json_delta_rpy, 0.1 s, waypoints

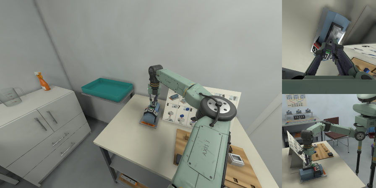R 796 155 929, 0 0 -100, 38 -93 0, 15. Base. Camera 239 33 1360, 79 31 -53, 37 -93 0

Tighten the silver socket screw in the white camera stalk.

{"arm": {"position": {"x": -0.7, "y": -0.3, "z": -0.9}, "rotation": {"roll": 0.0, "pitch": 0.0, "yaw": 41.0}}, "base": {"forward": -0.3, "left": 0.1, "turn_left": 0.0}}
